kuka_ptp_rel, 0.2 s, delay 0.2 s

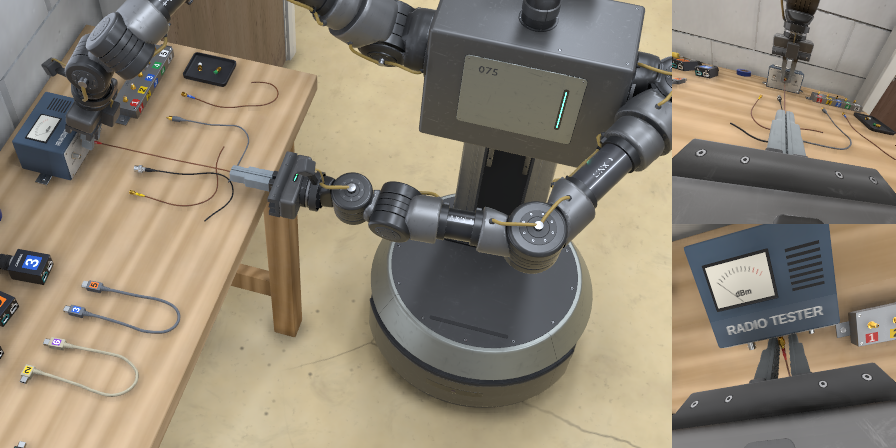R joints -24 135 -7 77 -66 34 3, 413 -718 51, -3 -24 -97, -100 -1 3, 15. L joints 76 -24 -88 70 -2 -5 -105, 412 -438 47, 3 -100 -1, -100 -3 -1, 0. Torso joints 520. Camera 1408 40 1358, -58 -17 -80, -29 96 0

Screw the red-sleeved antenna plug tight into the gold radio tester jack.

R: PTP_REL {A1 5.72, A2 -3.34, A3 2.21, A4 4.50, A5 1.11, A6 -5.46, A7 3.53}
R: GRIP(10.3)
L: PTP_REL {A1 -0.01, A2 -0.05, A3 0.00, A4 -0.09, A5 -0.01, A6 0.06, A7 0.01}
L: GRIP(3.2)
